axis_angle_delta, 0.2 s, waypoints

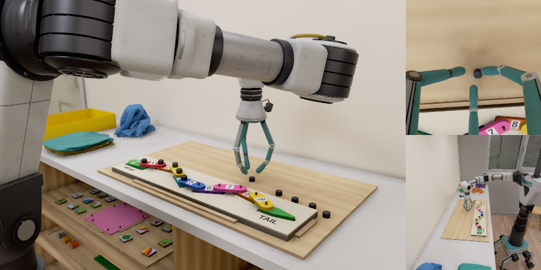R 598 -257 44, 0 0 -100, -80 -61 0, 32, tips 0 -23 199, 19 11 199, -19 11 199. Base. Camera -327 -532 409, 88 40 -26, 41 -91 -2

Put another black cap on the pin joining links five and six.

position: -0.7 -0.8 -0.6; rotation: 0.23 -0.37 0.90 1.1; gripper: 3.2; index: -0.1 0.1 0.0; middle: 0.1 0.1 0.0
base: 0.0 0.0 0.0
